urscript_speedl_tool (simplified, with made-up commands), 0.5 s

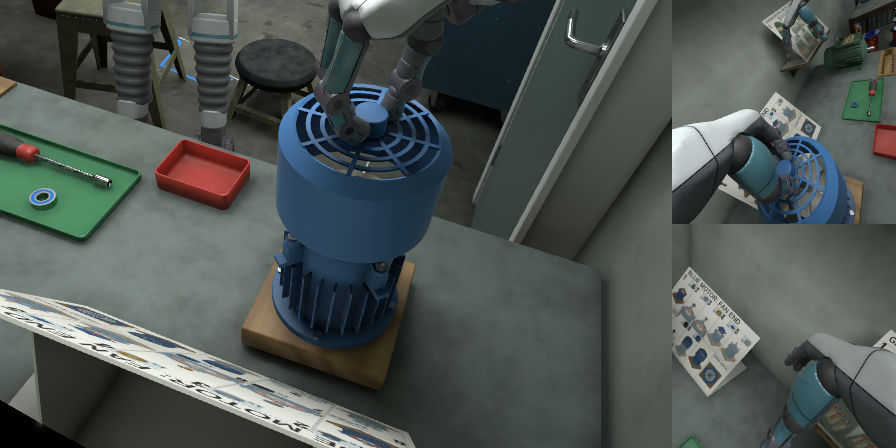R -383 257 433, 0 100 0, -4 0 -100, 119, tips 21 -14 152, 30 130 154, 6 130 155. L 68 293 413, 0 100 1, 86 -1 51, 21, tips 22 -36 153, 34 -77 154, 9 -79 155. Base. Camera 621, 9 73 67, 99 -12 0

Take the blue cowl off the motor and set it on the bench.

right: speedl(in_tool([0.000, 0.000, 0.000, 0.00, 0.00, 0.00]), a=5)
right: rq_move(0)
right: set_thumb([0.000, 0.000, 0.000])
right: set_index([0.000, 0.000, 0.000])
right: set_middle([0.000, 0.000, 0.000])
left: speedl(in_tool([0.000, 0.000, -0.066, 0.00, 0.00, 0.00]), a=5)
left: rq_move(242)
left: set_thumb([0.000, -0.004, -0.002])
left: set_index([-0.001, 0.002, -0.001])
left: set_middle([0.000, 0.002, -0.001])
set_base([0.000, 0.000, 0.000])
